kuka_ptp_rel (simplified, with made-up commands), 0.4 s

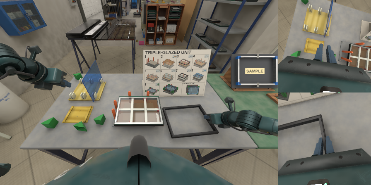R joints 59 87 -95 116 -142 32 53, 420 -396 41, 57 6 -82, 10 -100 0, 10. L joints 47 75 -33 127 -113 84 44, 452 326 258, 54 -2 -84, -1 -100 1, 14. Torso joints 468. Base. Head 0 45. Camera 111 0 549, 71 0 -71, 0 -100 0

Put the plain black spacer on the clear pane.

R: PTP_REL {A1 6.25, A2 5.99, A3 8.87, A4 8.43, A5 16.14, A6 11.60, A7 -9.64}
R: GRIP(7.4)
L: PTP_REL {A1 0.06, A2 -0.12, A3 -0.03, A4 -0.06, A5 -0.04, A6 0.09, A7 -0.02}
